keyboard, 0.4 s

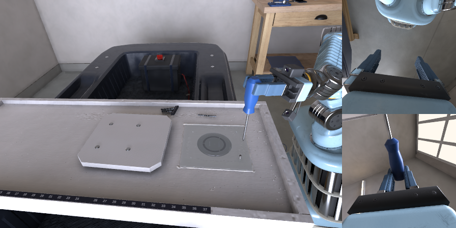R 178 261 455, -95 -18 -27, 28 0 -96, 28. L 798 337 517, 0 100 0, 99 0 -13, 94. Camera 1298, -4 59 81, 100 7 0

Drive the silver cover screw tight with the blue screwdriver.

R> a1 f28 w1 e20 l1 x28
